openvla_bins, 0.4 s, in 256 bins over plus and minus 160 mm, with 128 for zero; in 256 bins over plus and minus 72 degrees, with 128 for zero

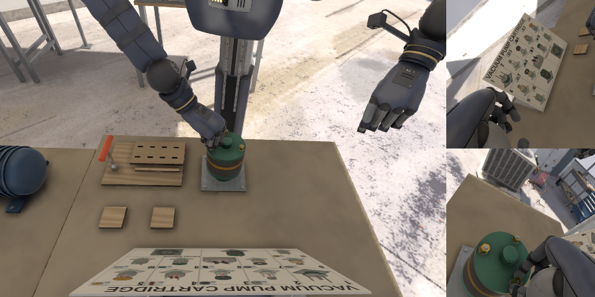R -31 -13 665, -3 66 75, 95 26 -19, 0, tips 14 35 124, 16 58 126, 7 44 69, -10 40 61, -21 39 55. L 302 -48 522, -7 66 74, 62 -56 55, 15, tips 17 -26 106, 17 -68 108, 7 -44 74, -10 -40 66, -21 -39 59. Base. Camera 1490, 6 -66 -75

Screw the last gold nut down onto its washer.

128 129 127 122 181 188 0 128 128 128 128 129 129 128 128 126 128 128 127 128 129 126 128 128 128 128 128 128 40 128 128 128 128 128 128 128 128 128 128 128 128 128 128 128 128 128 128
